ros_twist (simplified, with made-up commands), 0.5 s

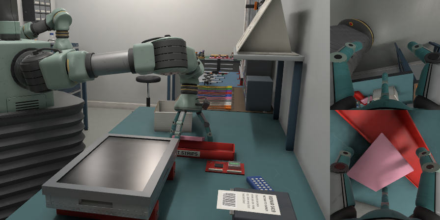R 465 -369 31, -19 -16 -97, -82 57 7, 142, tips 0 -82 146, 71 41 146, -71 41 146. L 353 369 191, 0 0 -100, 56 83 0, 112, tips 0 64 147, 55 -32 146, -55 -31 147. Base. Camera -297 -1189 404, 61 75 -24, 78 -63 1

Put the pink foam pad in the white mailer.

right_twist: {linear: {x: 0.003, y: 0.008, z: -0.003}, angular: {x: 0.00, y: 0.00, z: 0.00}}
right_gripper: {position: 0.125}
right_thumb: {thumb_x: 0.000, thumb_y: 0.026, thumb_z: 0.000}
right_index: {index_x: -0.021, index_y: -0.011, index_z: 0.000}
right_middle: {middle_x: 0.020, middle_y: -0.010, middle_z: 0.000}
left_twist: {linear: {x: 0.000, y: 0.000, z: 0.000}, angular: {x: 0.00, y: 0.00, z: 0.00}}
left_gripper: {position: 0.112}
left_thumb: {thumb_x: 0.000, thumb_y: 0.000, thumb_z: 0.000}
left_index: {index_x: 0.000, index_y: 0.000, index_z: 0.000}
left_middle: {middle_x: 0.000, middle_y: 0.000, middle_z: 0.000}
cmd_vel: {linear: {x: 0.000, y: 0.000}, angular: {z: 0.000}}
